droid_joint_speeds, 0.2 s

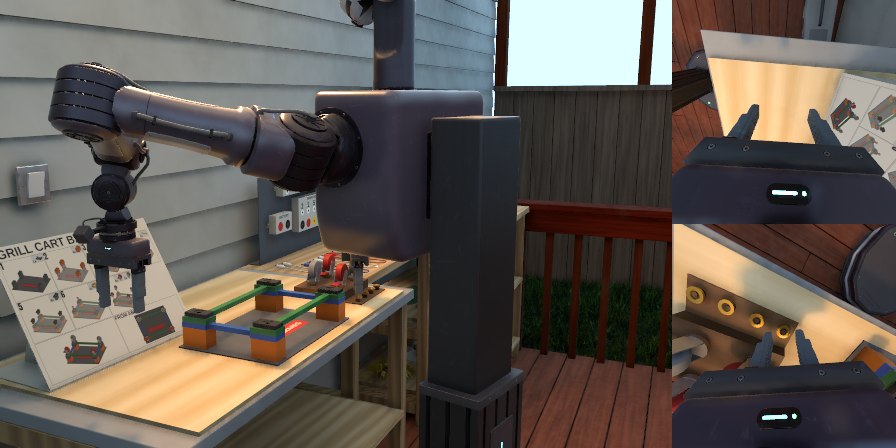R joints 92 59 -125 73 -59 10 62, 492 -467 52, 0 0 -100, -69 73 0, 32. L joints 120 59 -129 111 -73 10 61, 444 301 196, 0 0 -100, 97 22 0, 70. Torso joints 804. Base. Camera -647 1011 564, 63 -76 -18, -77 -63 0

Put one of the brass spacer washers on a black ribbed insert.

[-0.13, -0.07, 0.01, -0.12, 0.10, 0.03, -0.01, 0.71, 0.00, 0.00, 0.00, 0.00, 0.00, 0.00, 0.00, 0.36, 0.000, 0.000, 0.000, 0.00]
